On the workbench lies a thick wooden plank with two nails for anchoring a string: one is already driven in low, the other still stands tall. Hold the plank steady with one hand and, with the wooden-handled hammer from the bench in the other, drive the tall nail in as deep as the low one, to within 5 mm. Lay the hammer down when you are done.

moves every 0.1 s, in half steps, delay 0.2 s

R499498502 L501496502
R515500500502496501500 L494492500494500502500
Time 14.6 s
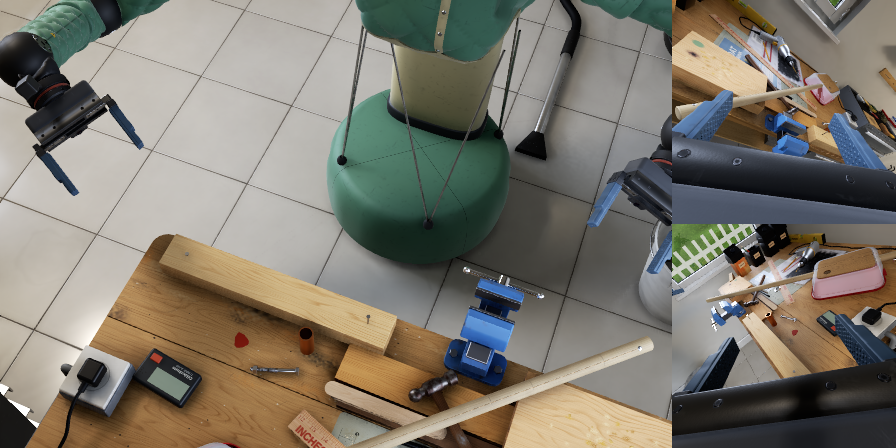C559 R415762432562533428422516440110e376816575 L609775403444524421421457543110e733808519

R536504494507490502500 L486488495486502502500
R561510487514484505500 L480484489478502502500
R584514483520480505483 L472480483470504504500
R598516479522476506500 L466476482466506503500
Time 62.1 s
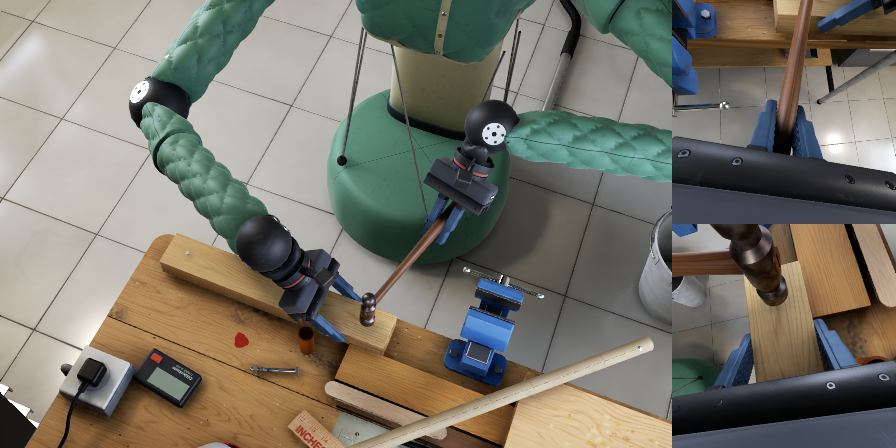C559 R507824397561574474461500408064e414823516 L543811430460575448421501562018e690778451

R499498502 L502542508509500493500e491514496
L511714518555500458500e458550474
L507634509534500474500
R498498501 L498468501493500506500
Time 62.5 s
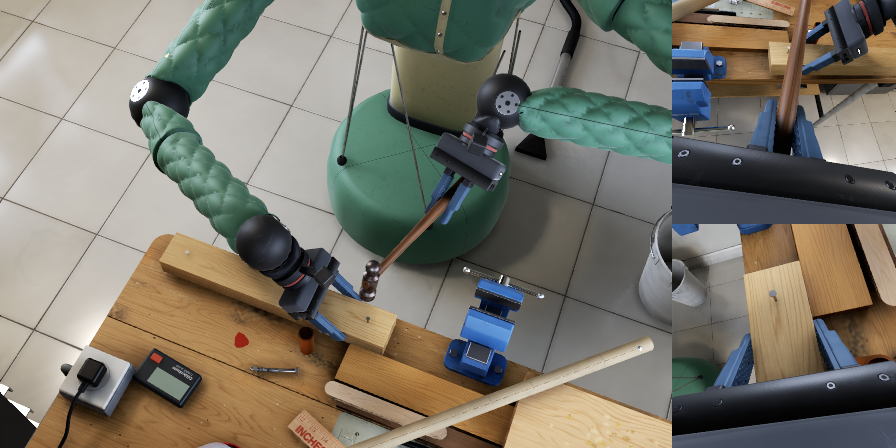C559 R507824398561574474461500408064e414823516 L543810431458573446421500562018e689779450

L496416499481500514500
R502498506 L496434501482500511500
L493394496472500520500e513478509
R501498502 L492372494468500526500e516474512
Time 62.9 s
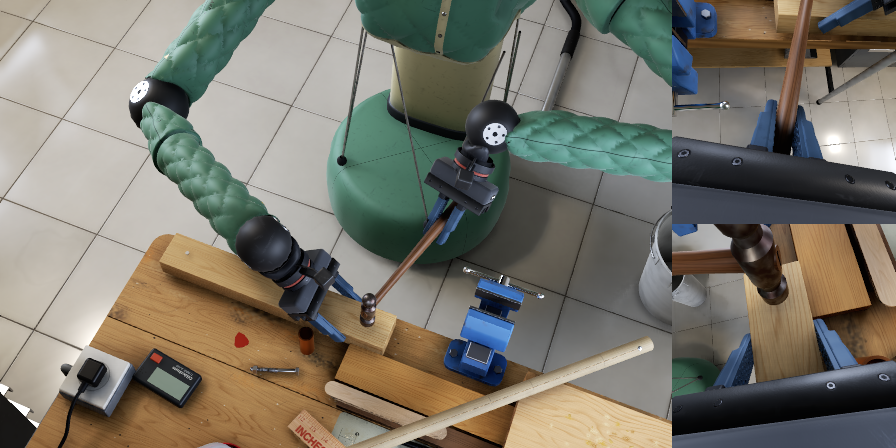C559 R507824397561574474461500408064e414823516 L543812430459575448421500562018e690778451

L502540508509500493500e491514496
L513714517553500458500e460550476
R498498499 L507644510536500473500e470534483
L496466499493500506500
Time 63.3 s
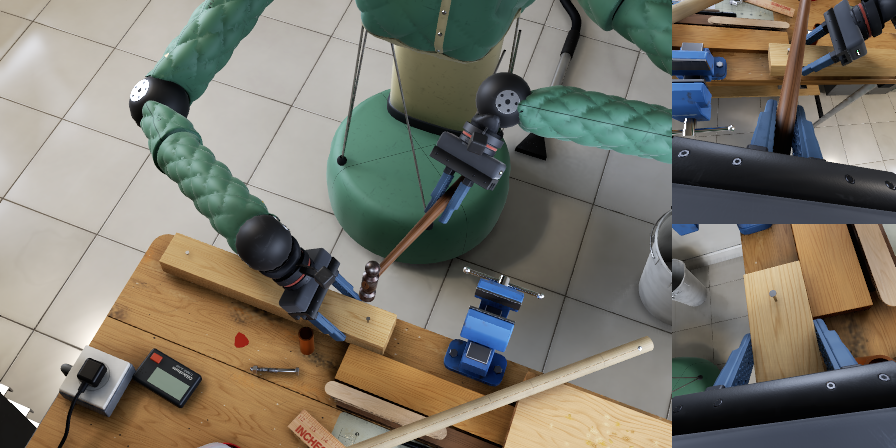C559 R507824398561574474461500408064e414822516 L543801430455567441421501562018e692775452

R499498504 L496414499481502514500
L496442501486500510500
R499498502 L496460499490500509500
L496462499488500510500
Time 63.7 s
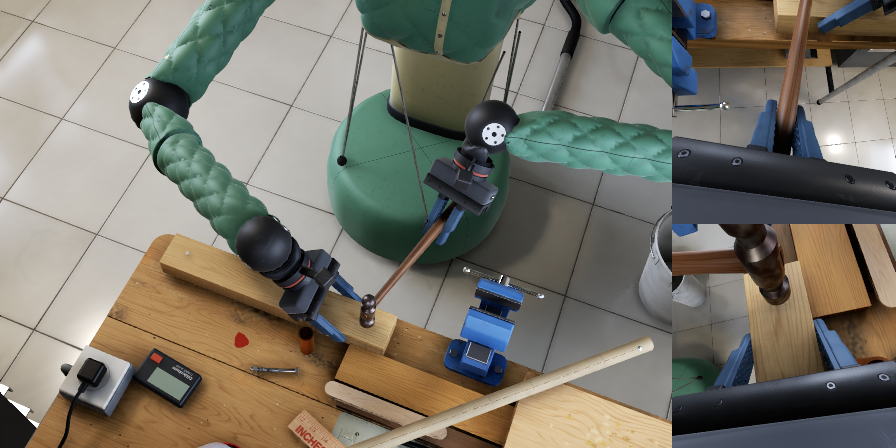C559 R507824397561574474461500408064e414823516 L543812430459575448421500562018e690778451

L498474501
L499486502
hold
R499498502
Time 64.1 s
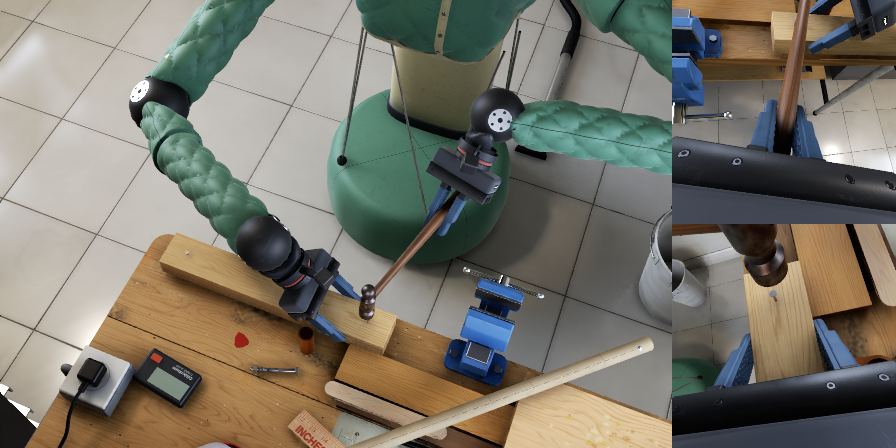C559 R507824397561574474461500408064e414823516 L543805430456570444421500562018e691777451

L499498502
L502510508498500501500
L505508511496500501500
L501434504480500516500e514488513
